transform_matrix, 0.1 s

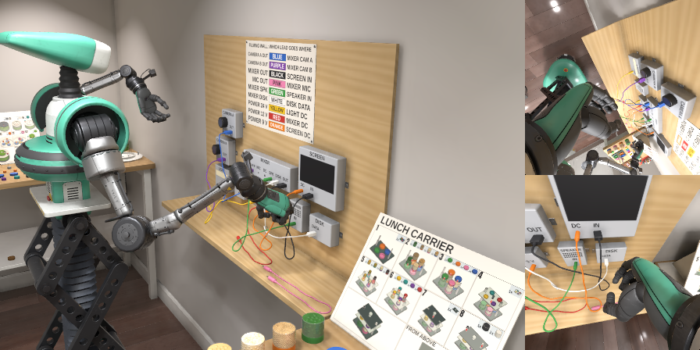R 449 -454 189, 20 48 -86, 89 -45 -4, 9, tips 17 30 107, 18 64 108, 7 44 74, -10 40 66, -21 39 59. L 406 253 408, 35 -91 -21, -10 -25 96, 20, tips 15 -29 124, 21 -64 125, 4 -65 125, -12 -65 122, -28 -67 109. Base. Camera -336 -1672 737, 50 82 -28, 85 -52 1
right matrix: 0.404 0.892 0.204 0.449 0.755 -0.451 0.476 -0.454 0.516 -0.039 -0.856 0.189; gripper: 0.009; thumb: 0.017 0.030 0.107; index: 0.018 0.064 0.108; middle: 0.007 0.044 0.074; ring: -0.010 0.040 0.066; little: -0.021 0.039 0.059
left matrix: 0.930 -0.097 0.354 0.406 0.320 -0.254 -0.913 0.253 0.178 0.962 -0.206 0.408; gripper: 0.020; thumb: 0.015 -0.029 0.124; index: 0.021 -0.064 0.125; middle: 0.004 -0.065 0.125; ring: -0.012 -0.065 0.122; little: -0.028 -0.067 0.109
base: 0.000 0.000 0.000

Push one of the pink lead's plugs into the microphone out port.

right matrix: 0.284 0.949 0.138 0.436 0.809 -0.315 0.497 -0.464 0.515 -0.030 -0.857 0.143; thumb: 0.017 0.029 0.106; index: 0.018 0.065 0.108; middle: 0.006 0.044 0.074
left matrix: 0.930 -0.096 0.354 0.406 0.320 -0.255 -0.912 0.253 0.178 0.962 -0.206 0.408
